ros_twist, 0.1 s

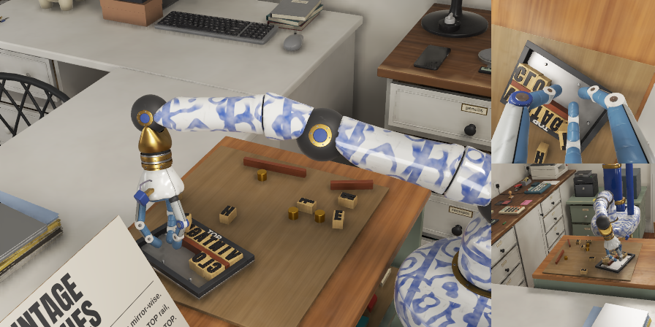R 647 218 64, -19 24 -95, 94 -22 -24, 27, tips 0 -28 147, 16 8 146, -16 10 149. Base. Camera -111 1139 988, 44 -72 -54, -87 -50 -5

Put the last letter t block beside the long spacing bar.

twist: {linear: {x: -0.003, y: 0.001, z: 0.071}, angular: {x: 0.00, y: 0.00, z: 0.00}}
gripper: {position: 0.027}
thumb: {thumb_x: 0.000, thumb_y: 0.000, thumb_z: 0.000}
index: {index_x: 0.000, index_y: 0.000, index_z: 0.000}
middle: {middle_x: 0.000, middle_y: 0.000, middle_z: 0.000}
cmd_vel: {linear: {x: 0.000, y: 0.000}, angular: {z: 0.00}}
